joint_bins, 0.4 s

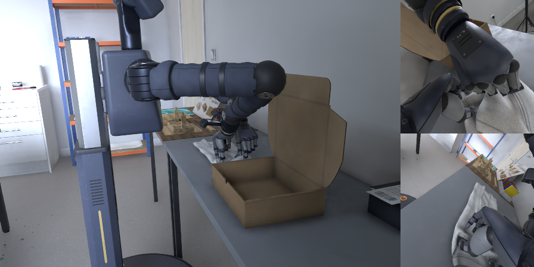R joints 93 36 -121 123 73 -27 2, 351 -25 25, 0 0 -100, 1 100 0, 18, tips 15 24 124, 15 70 125, 6 44 74, -10 40 66, -21 39 59. L joints 84 26 -107 100 96 -36 -24, 449 -28 25, 0 0 -100, 1 100 0, 18, tips 15 -24 124, 15 -70 125, 7 -43 74, -10 -40 66, -21 -39 59. Torso joints 638. Base. Camera -38 -1119 433, 27 93 -25, 96 -28 -4

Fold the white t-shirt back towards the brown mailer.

131 129 129 130 132 127 127 55 128 126 128 128 128 128 128 128 128 128 128 128 128 128 128 130 129 129 130 129 126 129 54 128 130 128 127 127 128 128 128 128 128 128 128 128 128 128 128 128 128 128
